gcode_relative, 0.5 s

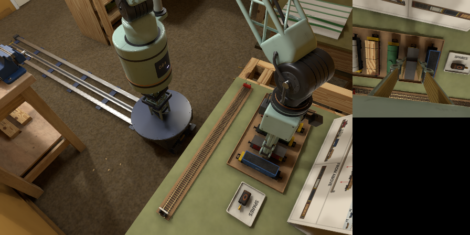R 837 -307 42, 0 0 -100, 2 -100 0, 34. Camera 849 -725 760, -39 41 -82, 82 56 -11

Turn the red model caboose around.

G91 G1 X-4.7 Y3.6 Z25.1 A0.0 B0.0 C-2.7 S29.1
